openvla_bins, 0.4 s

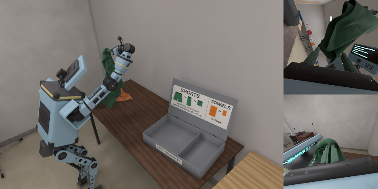R -271 -360 1611, -84 -4 54, 48 -52 71, 5. L -325 20 1992, 30 9 -95, -55 -80 -25, 70. Base. Camera 1267, -9 -84 -53

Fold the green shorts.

128 128 128 128 128 128 0 132 134 123 103 121 148 162 128 128 128
